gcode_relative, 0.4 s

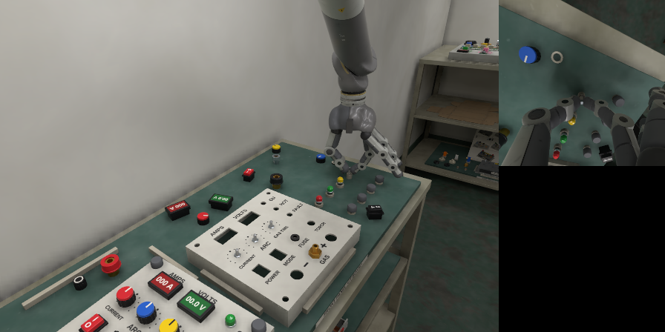R 521 -259 53, -5 -2 -100, -93 -35 5, 2, tips 0 -14 175, 30 117 163, 0 11 177, -30 118 162. Base. Camera 179 510 501, 60 -65 -48, -75 -66 -5

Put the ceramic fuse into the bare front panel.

G91 G1 X0.1 Y-0.1 Z26.7 A0.0 B0.0 C0.0 S0.0
M100 (index) 0.0 -9.9 5.7
M100 (middle) 0.0 -1.0 0.8
M100 (ring) 0.0 -10.0 6.8
